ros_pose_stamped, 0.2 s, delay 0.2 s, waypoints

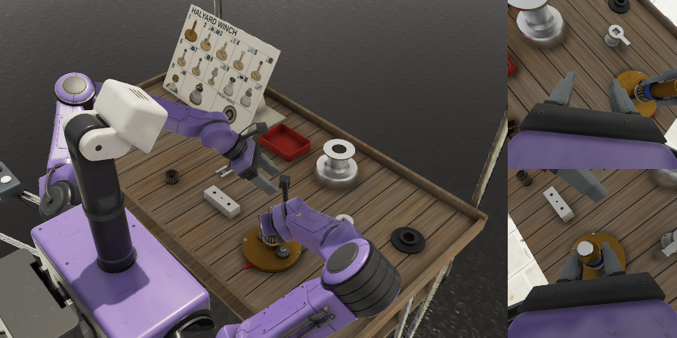R 454 26 93, 30 59 -75, 89 -45 0, 37. L 548 130 107, 47 -52 -71, -74 -67 0, 63. Base. Camera -183 -618 1070, 50 56 -66, 75 -66 1
right_pose: {position: {x: 0.4539, y: 0.0257, z: 0.0926}, orientation: {x: -0.797, y: -0.491, z: -0.299, w: 0.184}}
right_gripper: {position: 0.0369}
left_pose: {position: {x: 0.5477, y: 0.1296, z: 0.1068}, orientation: {x: 0.847, y: -0.375, z: 0.345, w: 0.154}}
left_gripper: {position: 0.0630}
base: {forward: 0.0000, left: 0.0000, turn_left: 0.000}

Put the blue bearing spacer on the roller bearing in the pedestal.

right_pose: {position: {x: 0.4543, y: 0.0262, z: 0.0880}, orientation: {x: -0.799, y: -0.489, z: -0.298, w: 0.183}}
right_gripper: {position: 0.0539}
left_pose: {position: {x: 0.5481, y: 0.1294, z: 0.1072}, orientation: {x: 0.848, y: -0.370, z: 0.347, w: 0.153}}
base: {forward: -0.0001, left: 0.0000, turn_left: 0.000}
